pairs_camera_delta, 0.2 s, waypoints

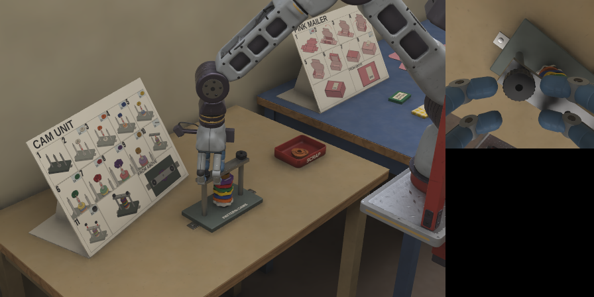R -27 70 1587, -1 87 49, 11 -49 87, 36, tips 18 -26 131, 18 26 130, -18 25 131, -18 -25 130. Base. Camera 1746, 1 -87 -49

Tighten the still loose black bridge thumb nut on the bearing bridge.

position x=+0 y=-26 z=-15 rotation rx=+0.0 ry=+0.1 rz=+0.0 grip=+4 thumb thumb_x=+0 thumb_y=-3 thumb_z=+0 index index_x=+0 index_y=+3 index_z=+0 middle middle_x=+0 middle_y=+4 middle_z=+0 ring ring_x=+0 ring_y=-4 ring_z=+0 | base forward=+0 left=+0 turn_left=+0.0
